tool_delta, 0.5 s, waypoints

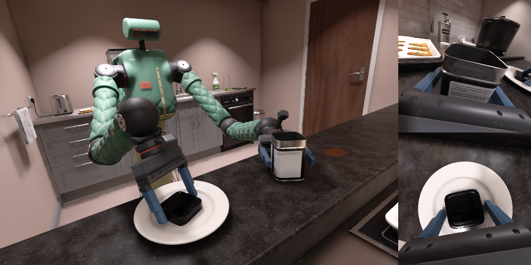R -70 268 368, 32 92 -24, -59 0 -81, 91. L 219 241 475, -8 14 -99, -100 0 8, 99. Camera 290, -3 28 96, 100 9 0

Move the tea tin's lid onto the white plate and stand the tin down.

R500499486500500500501 L500500488500500500503
